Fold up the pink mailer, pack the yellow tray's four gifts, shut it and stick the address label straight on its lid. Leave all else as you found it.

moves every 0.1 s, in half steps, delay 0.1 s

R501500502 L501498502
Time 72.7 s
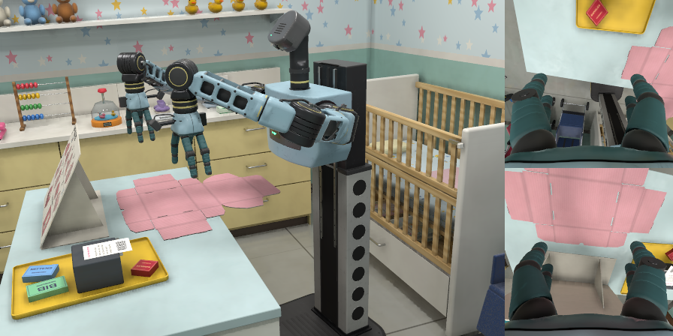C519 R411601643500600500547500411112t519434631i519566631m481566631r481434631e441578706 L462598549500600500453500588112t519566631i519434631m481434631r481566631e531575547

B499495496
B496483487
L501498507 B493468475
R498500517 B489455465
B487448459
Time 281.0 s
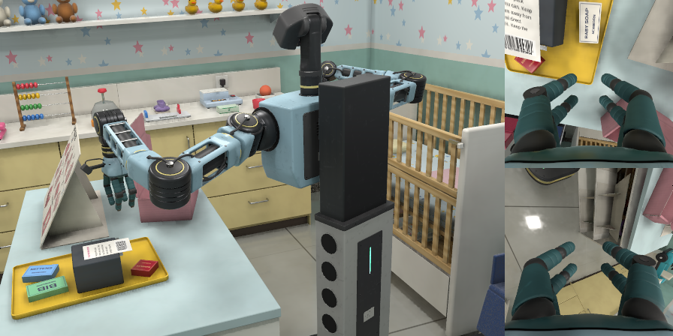C519 R546621719452586484419449471038t519473631i519527631m481527631r481473631e638588690 L409631573500600500444500583033t519525631i519476631m481475631r481524631e454601516

hold
hold
hold
L477504480500508500500t500510500i500489500m500490500r500511500e502488496
L448510459500516500500t500520500i500480500m500480500r500520500e501474494
L417516438500526500500m500482500e494470499
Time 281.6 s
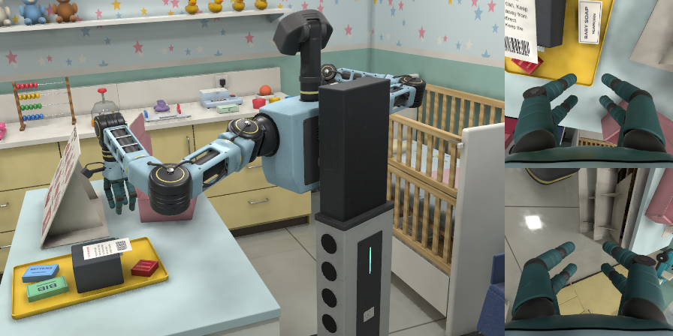C519 R546623719452586484419449471038t519473631i519527631m481527631r481473631e638589690 L407633571500600500445500584043t519530632i519471631m481471631r481529631e454600515

L398518424500532500500
L387520416500536503500
L381522412500536503500
L381522412498536504500
L381522412498536504500
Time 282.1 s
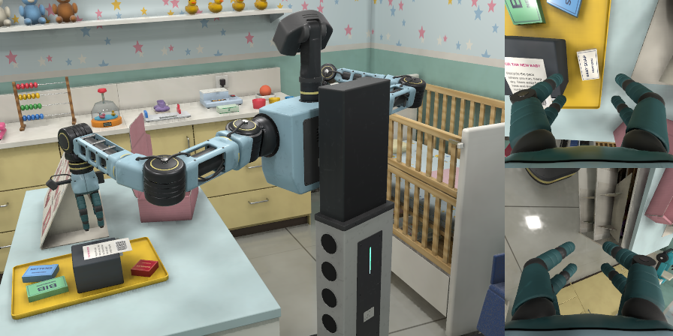C519 R546622719452586484419449471038t519473631i519527631m481527631r481473631e638589690 L386637557502600501465500594072t519544631i519456631m481456631r481544631e449595519

L381522412498538504500
L383520414499538506500
L396518421498534504500
L414514435498528504500
L444508457
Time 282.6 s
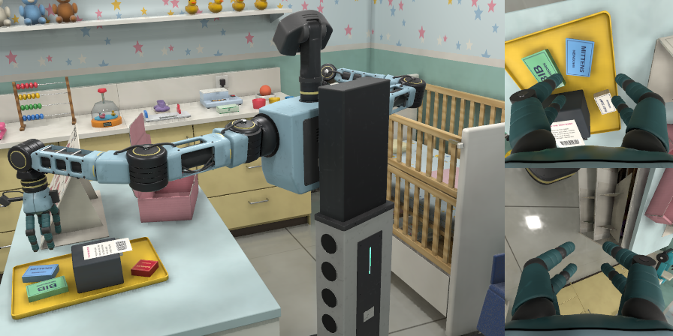C519 R546622718452586484419450471038t519473631i519527631m481527631r481473631e638589690 L363641541502600501489499599072t519544631i519456631m481456631r481544631e436591533

hold
hold
L499498496
hold
hold
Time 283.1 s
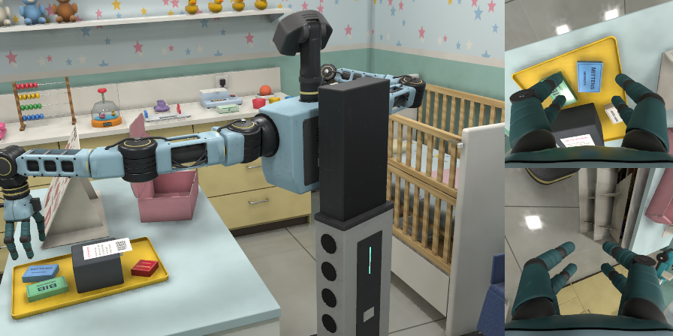C519 R546622718452586484419450471038t519473631i519527631m481527631r481473631e638589690 L357642537501600500494500600072t519544631i519456631m481456631r481544631e433590538

hold
hold
L504498502
hold
hold
hold
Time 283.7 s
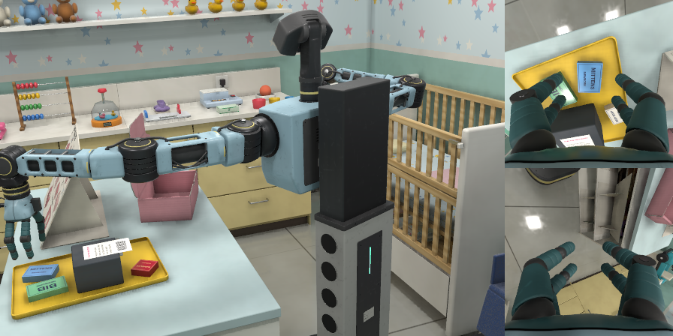C519 R546622718452586484419450471038t519473631i519527631m481527631r481473631e638589690 L357642537500600500494500600072t519544631i519456631m481456631r481544631e434590538

hold
L510514503500502500500t500498500i500504500m500504500r500495500
L518534504t500493500i500512500m500512500r500487500
L518560504t500497500i500506500m500505500r500494500
L514578502t500501500i500497500m500497500r500503500
L508580501r500507500
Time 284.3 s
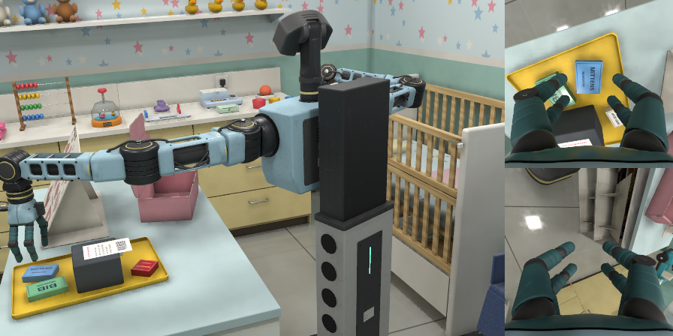C519 R546622718452586484419450471038t519473631i519527631m481527631r481473631e638589690 L359646538500600500495500600060t519540631i519463631m481463631r481536631e435591535

L504570499501500502500
L503552500
L502536499
L502520499
L502510499
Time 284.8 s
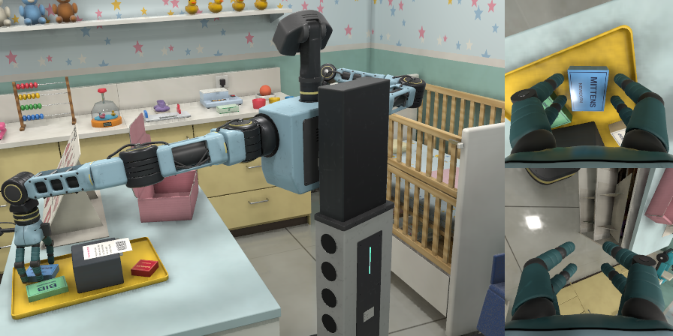C519 R546622718452586484419450471038t519473631i519527631m481527631r481473631e638589690 L360660538500600500495500600069t519543631i519457631m481457631r481542631e435593535

hold
hold
hold
Lt500496500i500505500m500505500r500495500
hold
Lt500496500i500505500r500495500
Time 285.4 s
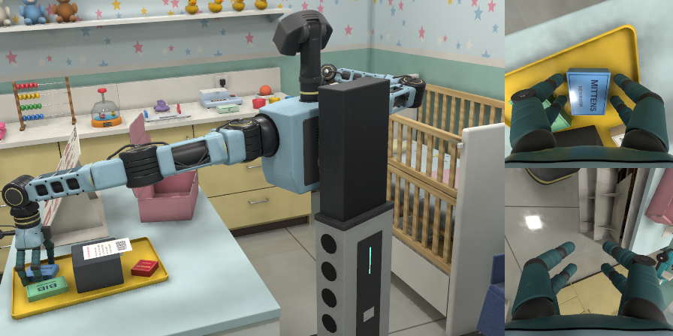C519 R546622718452586484419450471038t519473631i519527631m481527631r481473631e638589690 L360661538500600500495500600066t519541631i519459631m481459631r481541631e435593535

Lt500496500i500505500m500505500r500495500
Lt500495500i500505500m500505500r500495500
Li500505500m500505500r500495500
Lt500495500i500505500m500505500r500495500
Lt500495500i500501500m500505500r500495500
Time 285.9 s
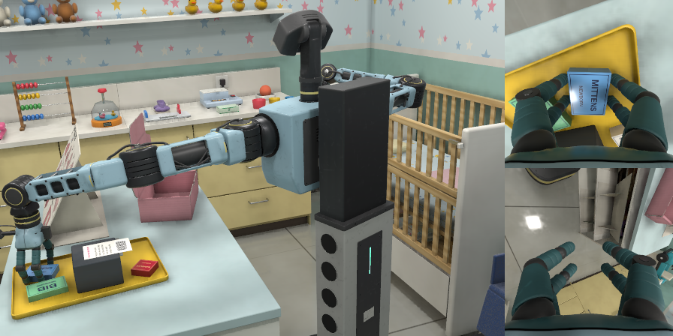C519 R546623718452586484419450471038t519473631i519527631m481527631r481473631e638589690 L360661538500600500495500600054t519535631i519466631m481465631r481534631e435593535

Lt500499500i500502500m500502500r500498500
Lt500495499i500510499m500509499r500491499
Lt500490498i500519497m500518497r500483497
Lt500486497i500522495m500522495r500479495
Lt500487497
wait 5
L503496500
L503480500
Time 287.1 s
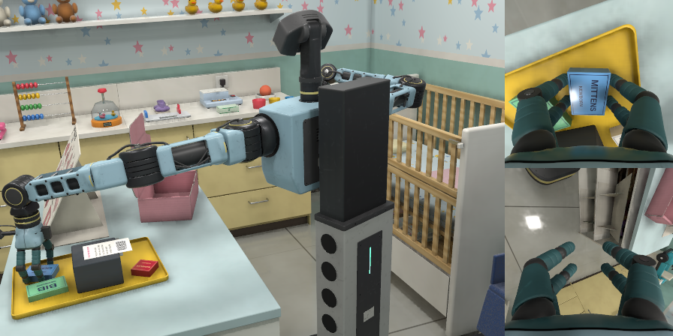C519 R546623718452586484419450471038t519473631i519527631m481527631r481473631e638589690 L360661538500600500495500600049t519532631i519468631m481467631r481532631e435593535

L503456500
L503418500
L507386502
L528378514500490500500
L553390530500480500500
